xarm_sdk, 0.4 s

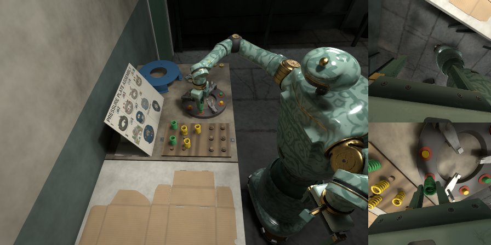R 499 -308 79, 0 0 -100, -61 -79 0, 30. L 284 378 220, 0 0 -100, 0 -100 0, 110. Base. Camera 634 543 925, -3 -66 -75, -99 14 -8
right.set_servo_cartesian([499.3, -308.3, 79.3, -179.9, 0.1, -37.8])
right.set_gripper_position(233)
left.set_servo_cartesian([284.4, 378.1, 220.5, 180.0, 0.0, 0.0])
left.set_gripper_position(850)
base.move(0.0, 0.0, 0.0)

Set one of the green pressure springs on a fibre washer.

right.set_servo_cartesian([499.5, -308.0, 73.5, -179.9, 0.1, -37.8])
right.set_gripper_position(169)
left.set_servo_cartesian([284.4, 378.5, 220.5, 180.0, 0.0, 0.1])
